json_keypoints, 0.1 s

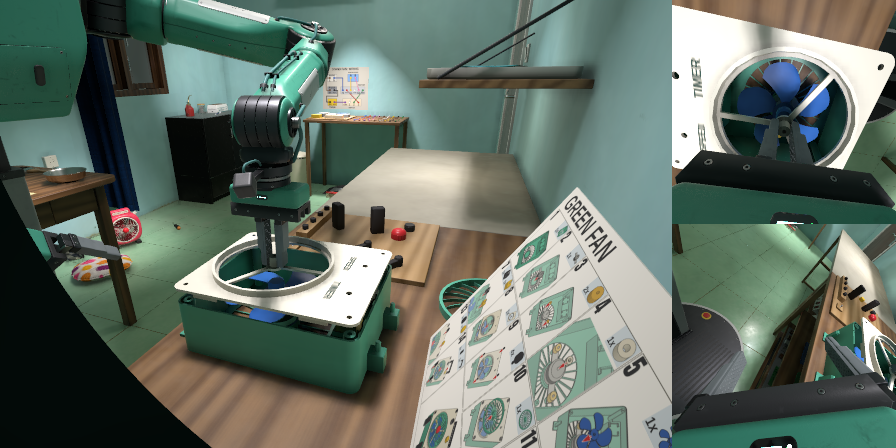R 268 -3 863, -13 81 -57, 60 52 61, 110. L 517 161 884, 0 -1 -100, -98 -18 0, 15. Base. Camera 864 -256 1153, -46 81 -37, 87 49 -1
{"right": {"points": [284.0, -100.6, 931.3, 229.1, -37.2, 823.6, 306.6, 30.9, 902.7]}, "left": {"points": [516.5, 162.3, 1004.1, 499.4, 158.0, 884.1, 534.2, 164.2, 884.1]}, "base": [0.0, 0.0, 0.000]}

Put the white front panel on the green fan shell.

{"right": {"points": [283.8, -100.5, 931.4, 229.0, -37.2, 823.7, 306.5, 31.0, 902.8]}, "left": {"points": [516.5, 162.0, 1003.1, 507.3, 159.4, 883.1, 527.0, 162.9, 883.2]}}
